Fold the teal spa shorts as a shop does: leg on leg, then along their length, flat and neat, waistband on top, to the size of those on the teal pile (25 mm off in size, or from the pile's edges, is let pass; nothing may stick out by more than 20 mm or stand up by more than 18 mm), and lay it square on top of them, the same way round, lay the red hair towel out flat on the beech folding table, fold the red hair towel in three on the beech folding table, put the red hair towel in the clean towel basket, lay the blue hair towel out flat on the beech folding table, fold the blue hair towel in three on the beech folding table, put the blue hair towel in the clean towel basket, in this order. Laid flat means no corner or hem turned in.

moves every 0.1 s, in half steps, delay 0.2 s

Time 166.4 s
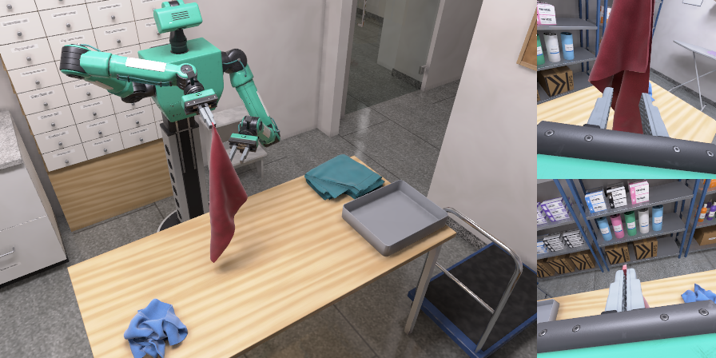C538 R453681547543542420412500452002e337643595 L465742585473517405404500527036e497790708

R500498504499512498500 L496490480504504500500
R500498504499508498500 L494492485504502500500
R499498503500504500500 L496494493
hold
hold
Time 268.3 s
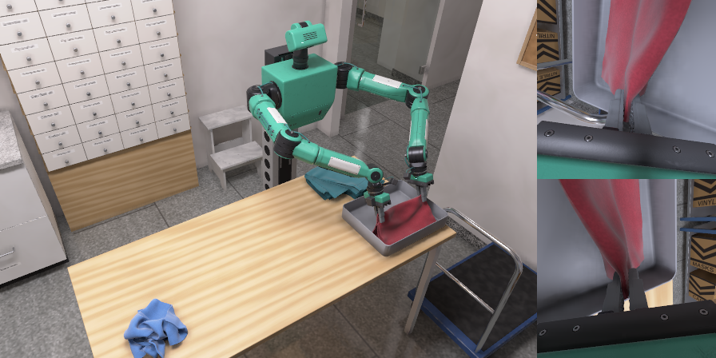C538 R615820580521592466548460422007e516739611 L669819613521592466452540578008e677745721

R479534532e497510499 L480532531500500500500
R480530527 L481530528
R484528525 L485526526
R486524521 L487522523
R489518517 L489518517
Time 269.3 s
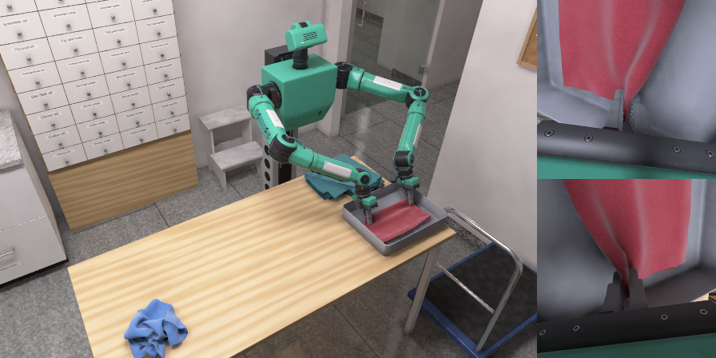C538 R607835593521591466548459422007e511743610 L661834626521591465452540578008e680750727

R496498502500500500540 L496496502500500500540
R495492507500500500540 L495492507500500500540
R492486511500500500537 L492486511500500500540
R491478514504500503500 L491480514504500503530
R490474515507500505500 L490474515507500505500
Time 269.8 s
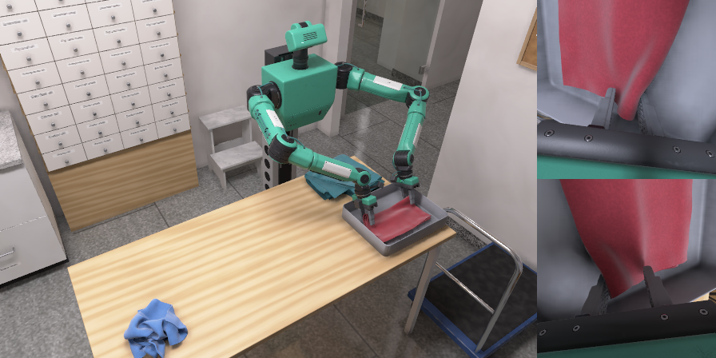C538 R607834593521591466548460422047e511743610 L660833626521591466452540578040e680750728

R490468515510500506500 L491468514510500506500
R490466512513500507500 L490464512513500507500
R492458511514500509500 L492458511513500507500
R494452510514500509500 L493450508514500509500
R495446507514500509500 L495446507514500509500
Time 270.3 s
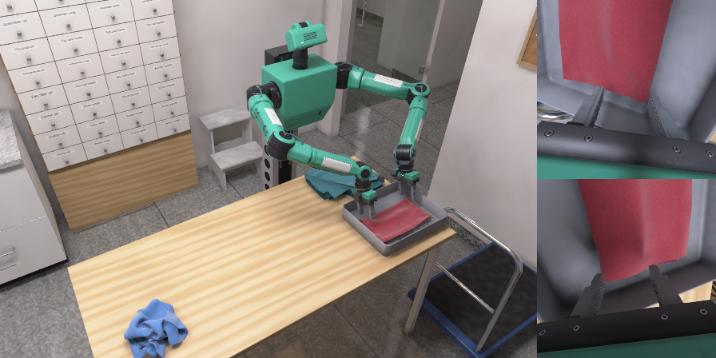C538 R605826596517595473549469419060e509739609 L658825630516595473450532581060e681746729

R496444505514500509500 L497442504516500509500
R497444499514500509500 L498444501516500509500
R501450497514500509500 L500448496514500509500
R503454494514500509500 L502456495513500507500
R503458494511500508500 L503460494510500506500
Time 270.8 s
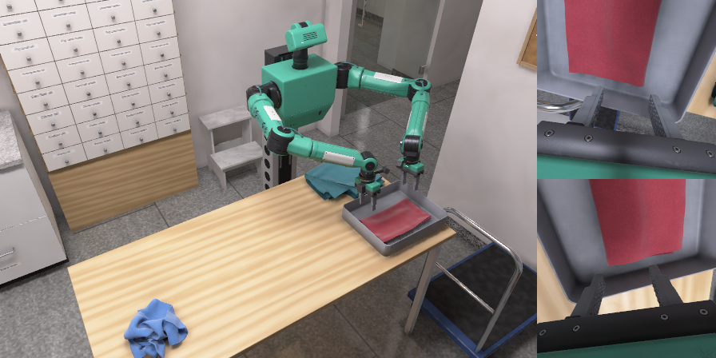C538 R604813597509599485551483416060e509733610 L658811630509599486449516584060e680739727

R502464492510500506500e517488507 L505464493510500506500
R503470494507500505500 L505468493509500504500
R503474494506500503500 L502474492506500503500
R502478495506500503500 L502478495505500504500
L501486497
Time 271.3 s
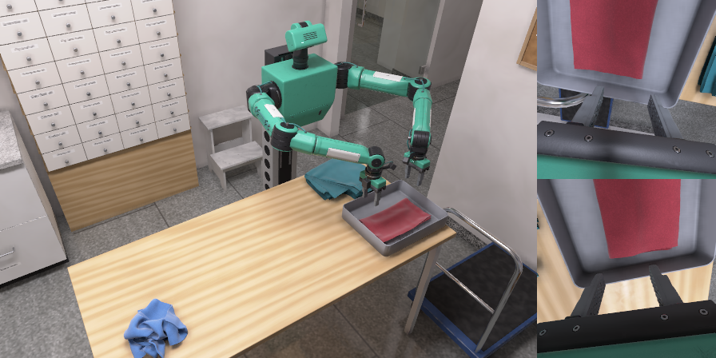C538 R606803595503600495552494415060e513730611 L659802628503600495448506585060e678736723

hold
R498498501
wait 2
B500497500
B500493500
B500488500
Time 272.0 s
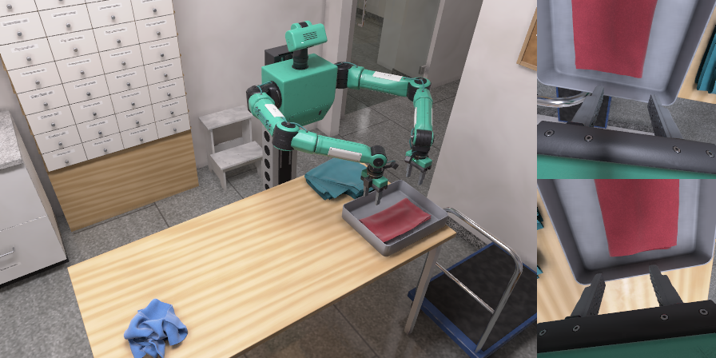C538 R606801594502600497552497415060e514729611 L660800627501600497448504585060e677735721

B499482500
B499476500
B499472500
B499467500
B498462500
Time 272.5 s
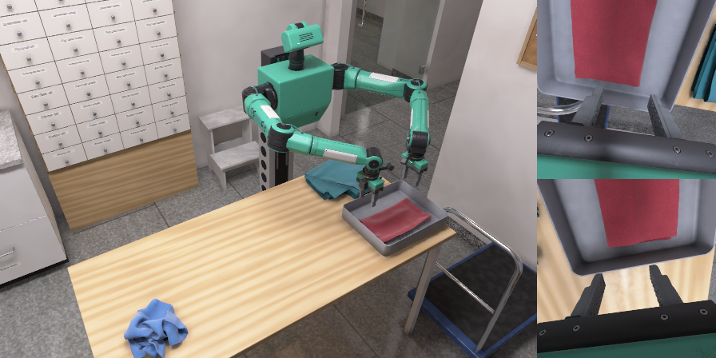C538 R600801591502600497552497415060e508729608 L654800624501600497448504585060e670735717

B498457501
B498453500
B498449500
B498445500
B498441500
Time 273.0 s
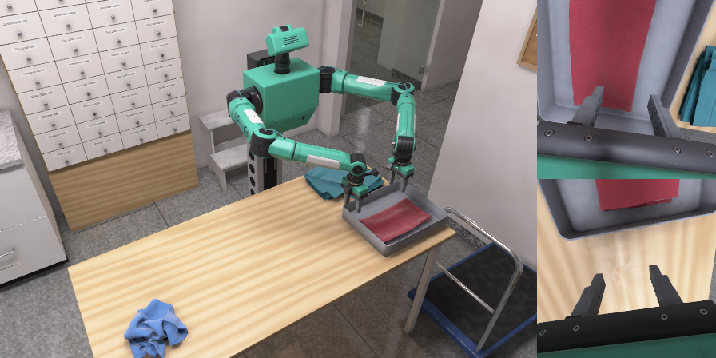C538 R582801581502600497552497415060e490729597 L635800614501600496448504585060e652735707

B498438500
B498435500
B497432500
B497430500
B497428500
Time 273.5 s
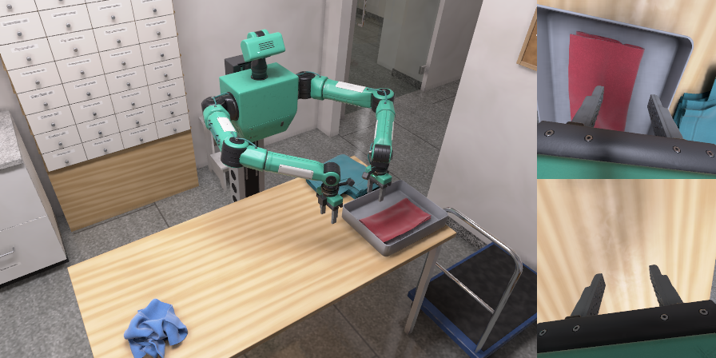C538 R557801567502600497552497415060e462729582 L611800600501600497448504585060e625735692

B497426500
B497425500
B498424500
B497424500
B497424500
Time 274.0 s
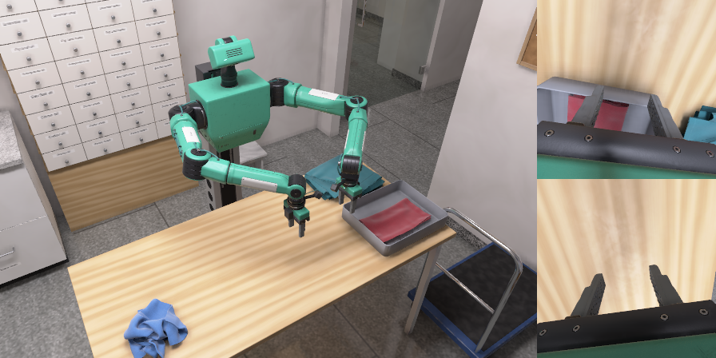C538 R521801546502600497552497415060e429729563 L574800579501600497448504585060e591735673

B497424500
B498424500
B497425500
B497426500
B497428501
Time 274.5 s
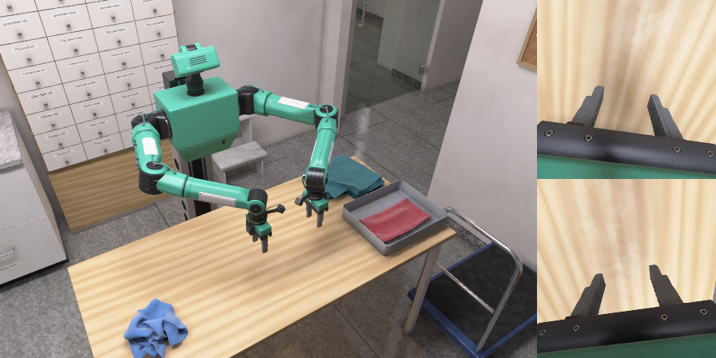C538 R485801526502600497552497415060e393729543 L539800559501600497448504585060e556735653

B498430500
B497433500
B497435500
B498438500
B498442500
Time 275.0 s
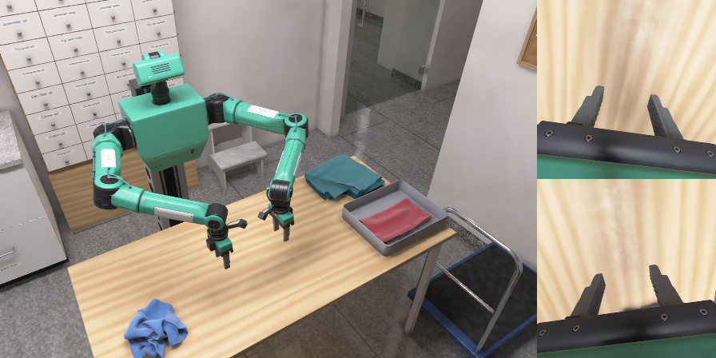C538 R452801507502600497552497415060e360729524 L506800541502600497448504585060e523735635

B498446500
B498449500
B498453500
B498458500
B499463500
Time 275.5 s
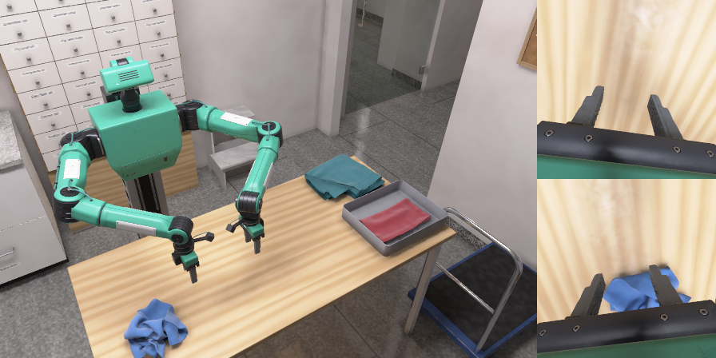C538 R426801493502600497553497415060e334729509 L479800526502600497448504585060e497735620

B499468500
B499472500
B499477500
B500483501
B500488500
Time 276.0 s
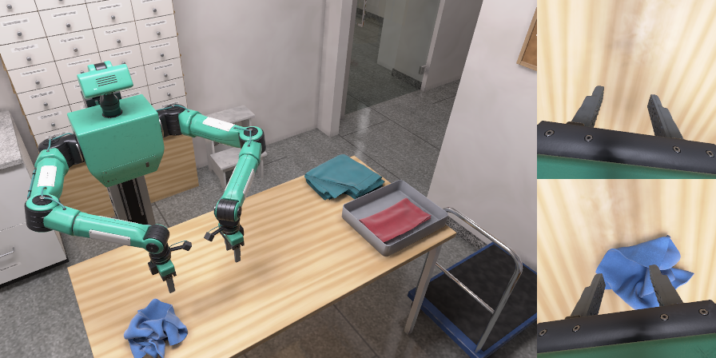C538 R410801484502600497553497415060e317729500 L464800517502600497448504585060e480735610

B500493500
hold
hold
hold
hold
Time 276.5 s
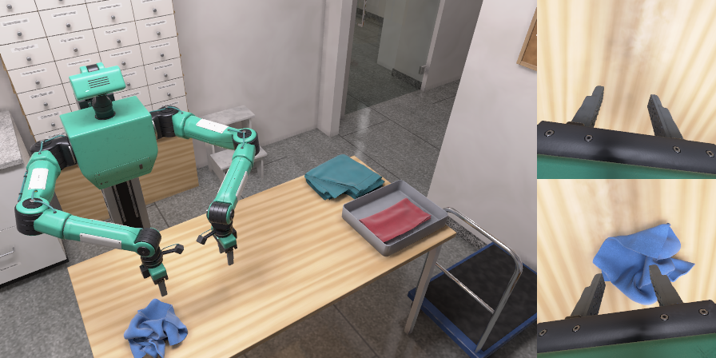C538 R404801480502600497553497415060e313729497 L458800513502600497448504585060e475735607

hold
R493498499498496496468
R489498497494490494500
R486498494492486493500
R483498493491482491500
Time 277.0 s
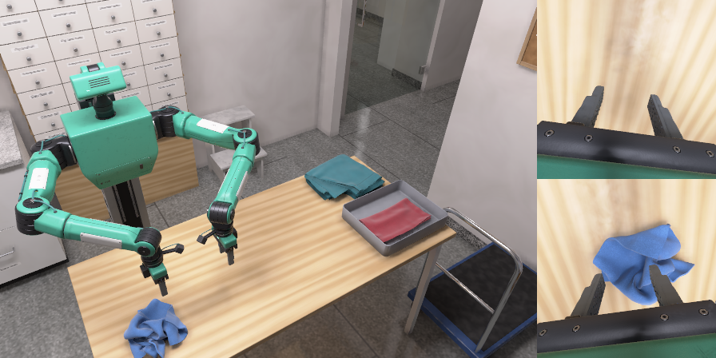C538 R405801480503600497553496416052e312729497 L458800514501600497448504585060e475735607

R481500490490480490500
R480500488489476488500
R477502487488472486500
R477502487487470484500
R478504489484470483500
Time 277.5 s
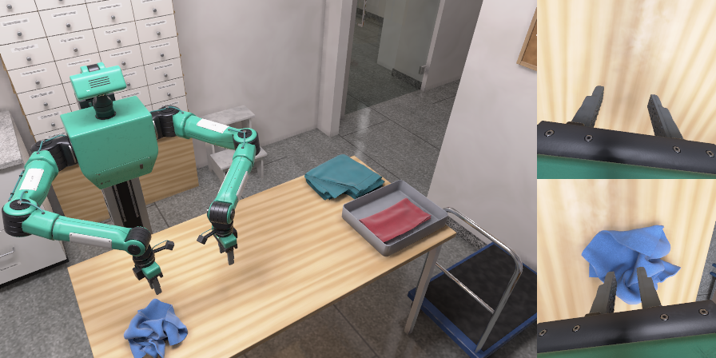C538 R401802478513599489566484427028e302729494 L458800514501600497448504585060e475735608

R481504490484468483500
R483504489484468483500
R487504489484468483500
R489508492484468483500
R493508495484468483500
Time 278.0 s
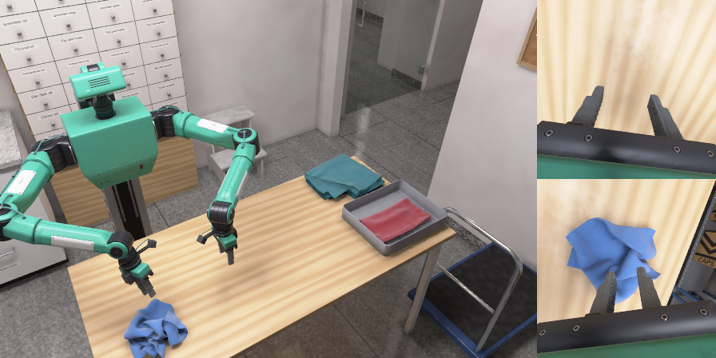C538 R396803474531593483580464452028e288731492 L458800514501600497448504585060e475735608

R495506496486470483500
R498508496486470483500
R500512496484468483500e471520502
R503512496484468483500
R503516494484468483500
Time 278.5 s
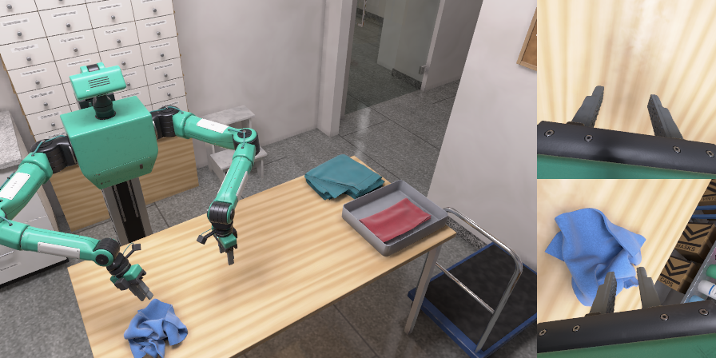C538 R394805472550585482583447482028e276737492 L458800514501600497448504585060e475735608

R505520493484468483500
R505524493484470483500
R505524493483470482500
R505524493486472483500
R505522493488474486500
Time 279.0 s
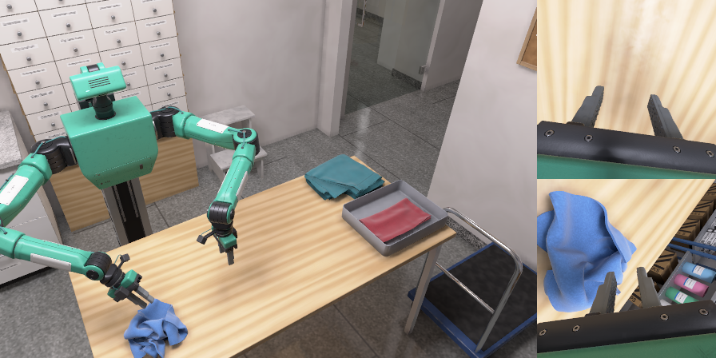C538 R395811470567574488575435514028e271744493 L458800514501600497448504585060e475735608

R503520494489478488500
R503518496490482490500
R504514498491484491500
R502510499493488495500
R500506500496494497500
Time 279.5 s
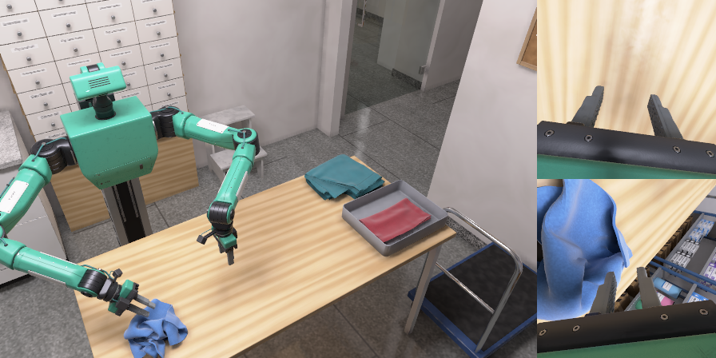C538 R397817468577564497560429536028e268755494 L458800514501600497448504585060e475735608

hold
hold
hold
hold
hold
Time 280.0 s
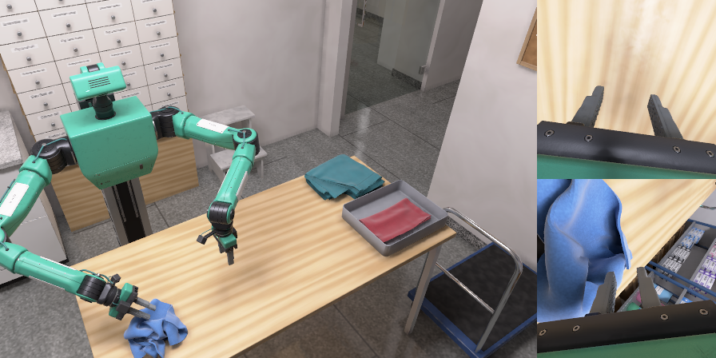C538 R397819467579562499556428542028e268760495 L458800514501600497448504585060e475735608

R502496504
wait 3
R501500506500500500503
R502502508503502501500
R504504512505504502500
R507504512506506503500
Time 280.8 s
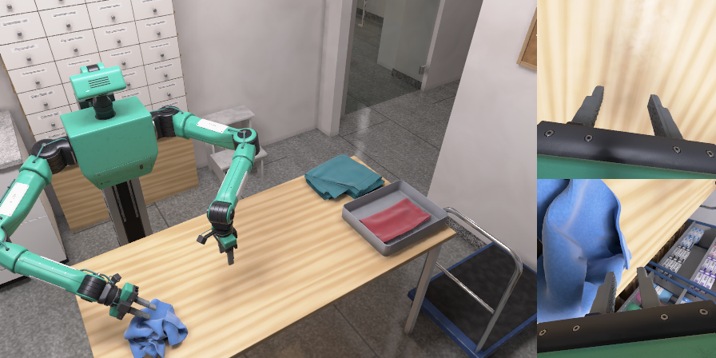C538 R397819467579562499556428541031e268760495 L458800514501600497448504585060e475735607

R511508512507506505500
R514510513507506505500
R514514513508508507500e529490496
R516514512508508507500e534490495
R516514512509508504500e530498497
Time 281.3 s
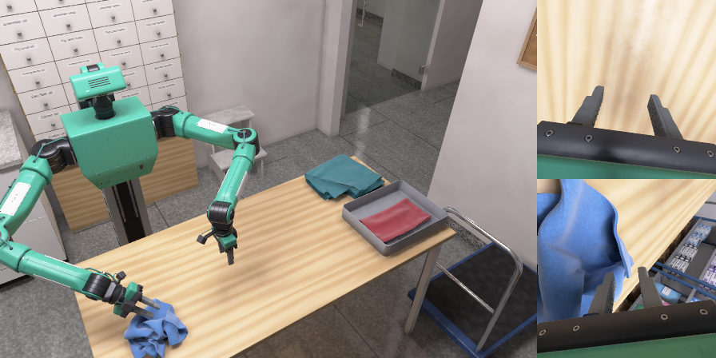C538 R400821470577564499560428534031e272758494 L458800514501600497448504585060e475735607

R515516510509506504500
R518516508506504503500
R523520508
R525524505501502502500
R527524504
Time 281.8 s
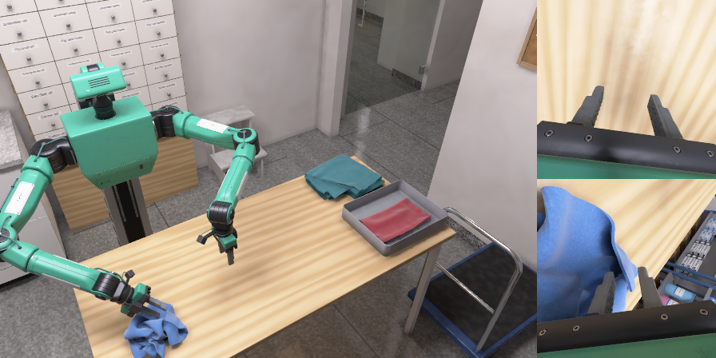C538 R404826472574568500565429525031e278757494 L458800514501600497448504585060e475735607

R528516501
R526504502
R524486503
R521474500
R514474492
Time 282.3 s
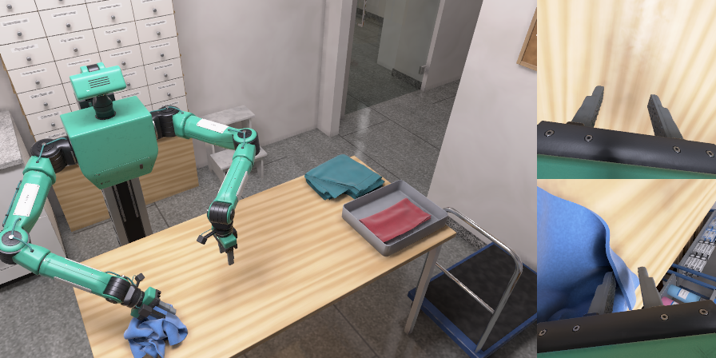C538 R412831473573568500566429524031e287760494 L458800514501600497448504585060e475735607

R509480486
R502488483
R500492484
R500494491
hold
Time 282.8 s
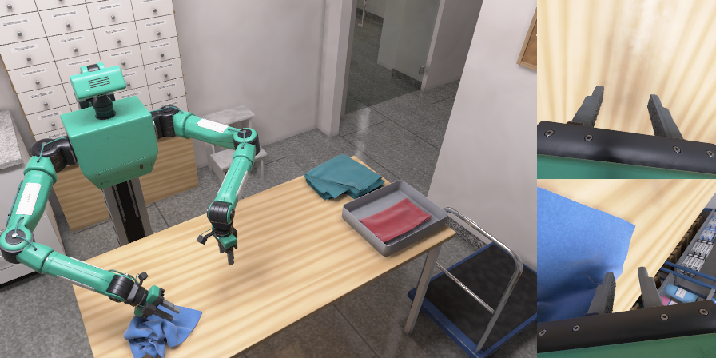C538 R415826470573568500566429524031e290759494 L458800514501600497448504585060e475735608

hold
R499498503
hold
R497496504500502500500 L499498503500500500470
R491490505502506504500
R487482505505512504500
R483478507506516506500
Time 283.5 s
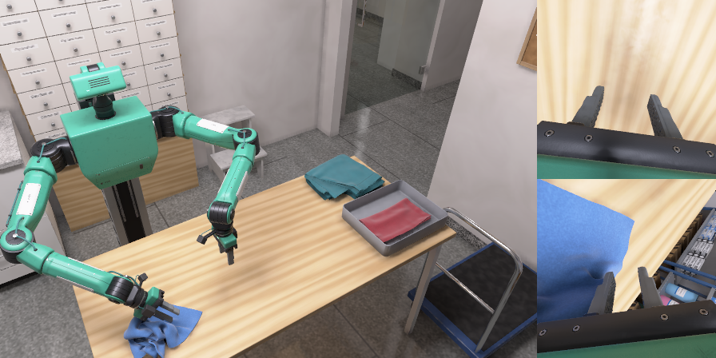C538 R416826468573568500566429524031e290759494 L458800514501600497448504585049e475735608

R480476509509518509500
R478474510510520510500e503448494
R475472513511524512500e500442496 L497500499500502500500
R471468513511526512500 L493504495500504500500
R466470513512530514500 L490508490500508500500
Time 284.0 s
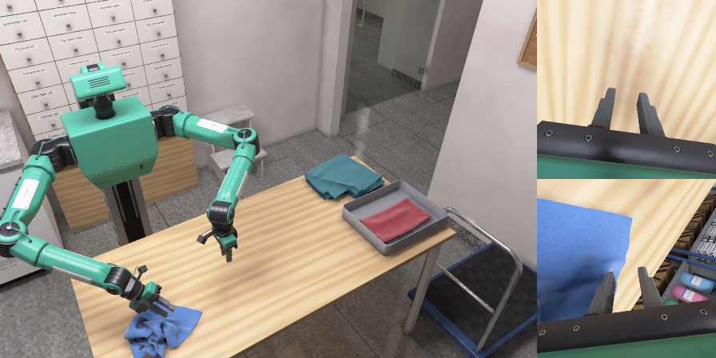C538 R411821470568573494573433509031e288748492 L458800514501600497448504585030e475735608

R465474514515532515500 L485512485500512500500
R466476516515532515500 L483514482500514500500
R466482516515530515500 L481518478500516500500
R466486516515530515500 L478520476500518500500
R463490515515530515500 L476522472502520499500
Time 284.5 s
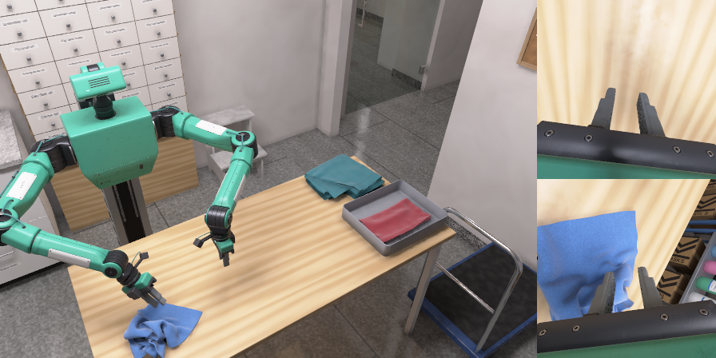C538 R403814473555582486580443480031e286735492 L456803510501600497455503589030e473737604

R461492516513530516500 L475524470502522499500
R461492516513532516500 L474526469500522500500
R462492518515532515500e504478503 L474526469500522500500
R460492519514530513500 L474524469500522500500
R460492519513530516500 L472526469500524500500
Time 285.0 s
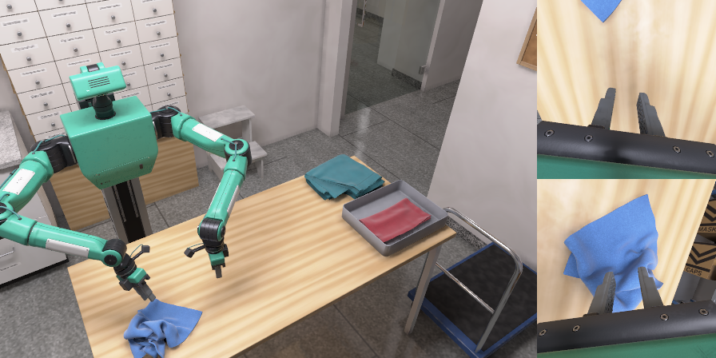C538 R393811476539590483577458451031e284729492 L450810502501600498472502596030e467741595

R459494520513532516500 L472526469500524500500
R461494521515532515500 L474524469500522500500
R459494520515530515500 L475524470500522500500
R459494520513530516500 L475526470500522500500
R459494520512530514500 L475526470500522500500
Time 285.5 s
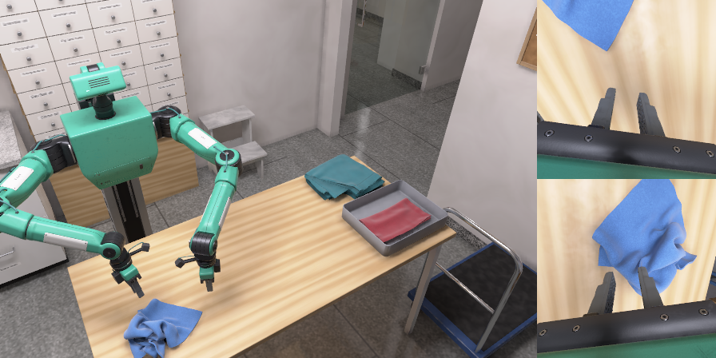C538 R383810481522597486563475427031e283724493 L443817493500600499493501600030e458746586

R463496520514528513500 L476524472502522499500
R465498519513526511500 L477520474502520499500
R468498517510522510500 L479516477500516500500
R472498515507520510500e501490502 L483514482500514500500
R477496512506516508500e503494501 L486512487500512500500
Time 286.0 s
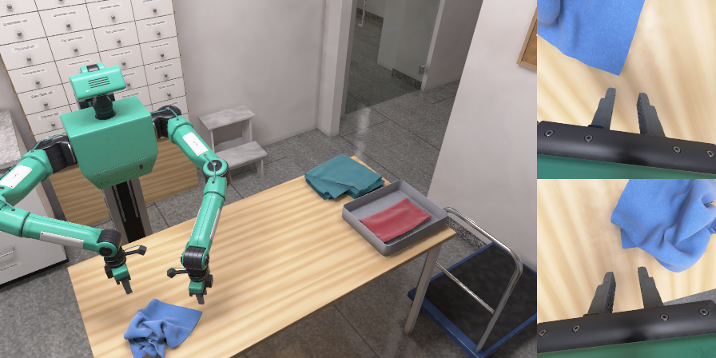C538 R373809486508600494543492410031e281722493 L436824485500600500513500599030e446751577

R483496511506512506500 L490510490500510500500
R487498509505508504500 L494506494
R494500506502504504500 L497502499497502499500
L499498503
hold
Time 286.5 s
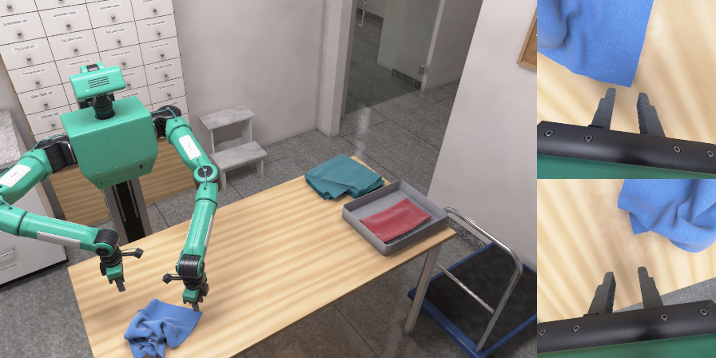C538 R367809488501600500531499405031e279720494 L433828480500600501523499597030e439753572

L499496503500500500500
hold
hold
L499502503
L498508501500502500500
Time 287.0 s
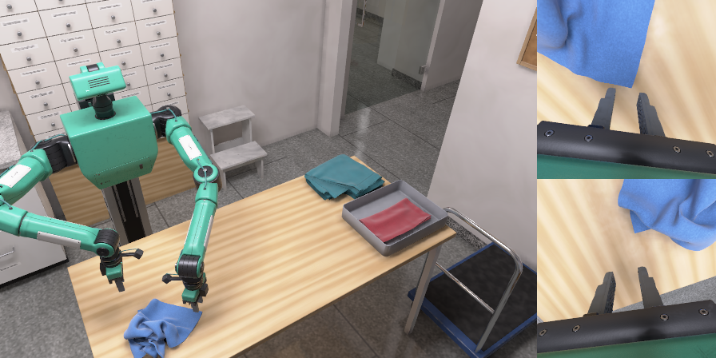C538 R367809488500600500531500405031e280720494 L433828480500600500523500597030e439753572

L496514497
L495516496500502500500
L495520496500502500500
L495524498500504500500
L498526501
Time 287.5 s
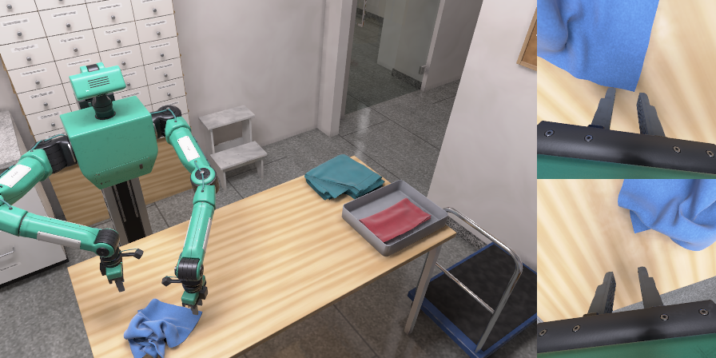C538 R367809488500600500531500405031e280720494 L432830479500600500524500597030e436755571

L498524501
L500522504500502500500
L500518504
L500514504
L500510504497500499500
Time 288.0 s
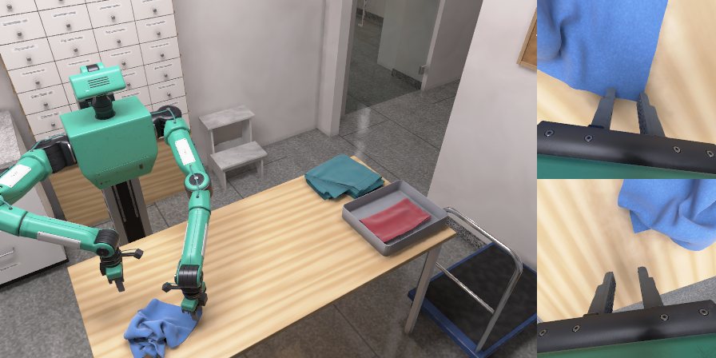C538 R367809488500600500531500405031e280720494 L432837478500600501526499596030e430760569

L498506505
hold
R501498502
hold
L500502504500500500497
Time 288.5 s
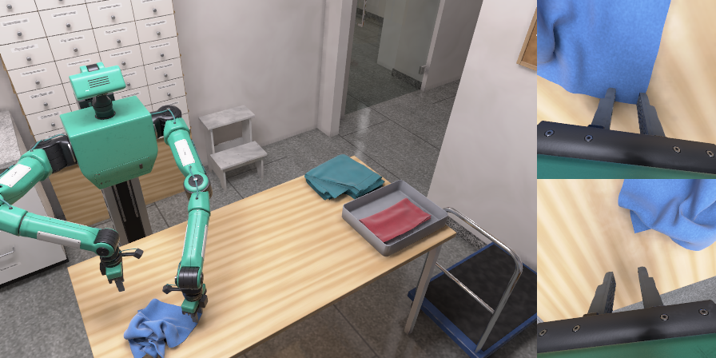C538 R367809488500600500531500405031e280720494 L432840478500600500527500596029e429761569

hold
L499502507500500500497
hold
L501502506501500502497
hold
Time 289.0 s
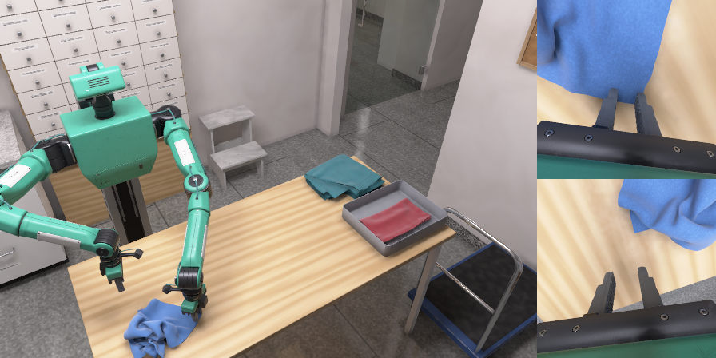C538 R367809488500600500531500405031e280720494 L432840478500600499527501596024e429761569

L499502507502500499497
hold
L499502507500500500497
hold
L501504506500500500497
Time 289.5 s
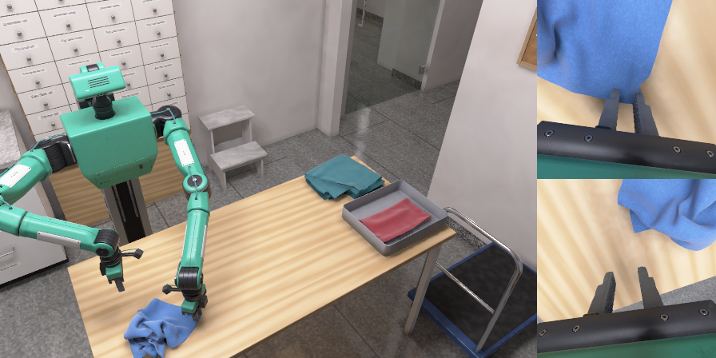C538 R367809488500600500531500405031e280720494 L431840478500600500527500596017e429761569

hold
L501502506500500500497
hold
L501502506500498500497
hold
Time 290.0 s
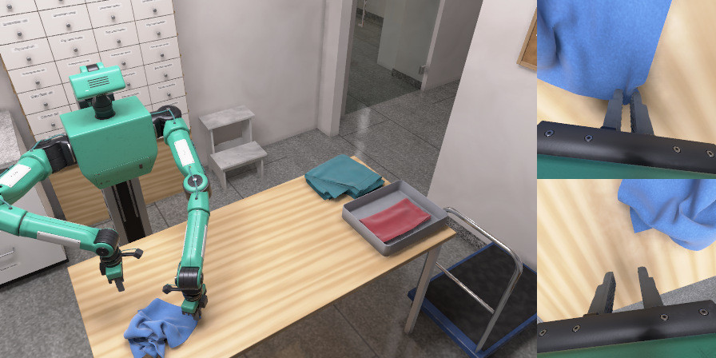C538 R367809488500600500531500405031e280720494 L432840478500600500527500596011e429761569

L499502507500500500497
hold
hold
hold
R501500502 L501502506502500499497
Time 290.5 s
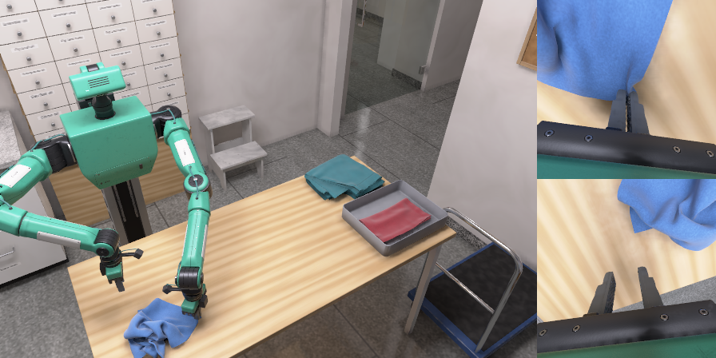C538 R367809488500600500531500405031e280720494 L431840478500600500527500596004e429761569

R503502501
R505506502 L501496506500500500500
R507506501 L501490506500500500504
R508508502 L504482507500498500500
R508508502 L504474507
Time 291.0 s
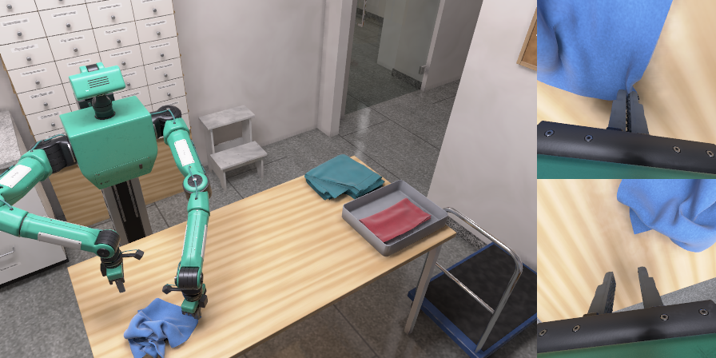C538 R367810488500600500531500405031e280721493 L432839478500600500527500596003e429761569

R510510502 L504466507500498500500
R509512500 L504462507500496500500
R509512500 L508460507
R509512500 L508462507500496500500
R512512501 L510460506500494500500
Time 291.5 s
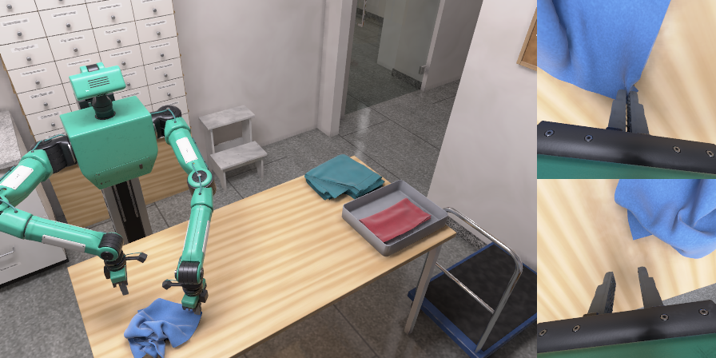C538 R369813488500600500531500405031e283723493 L433832478501600500524500597003e433757570

R510512502 L510462506500492500500
R510510502 L513462507498492501500
R509510500 L513464507498494501500
R507508501 L514468506501494502500
R505508502 L512474505501494502500
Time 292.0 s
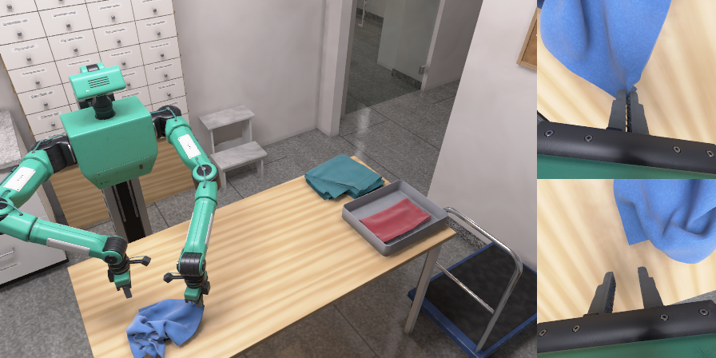C538 R372817487500600500531500405031e286725493 L436822479500600500519500598003e438751572

R504506500 L509478504500496500500
L507484505
R504500503 L503490505500498500500
hold
R499498503
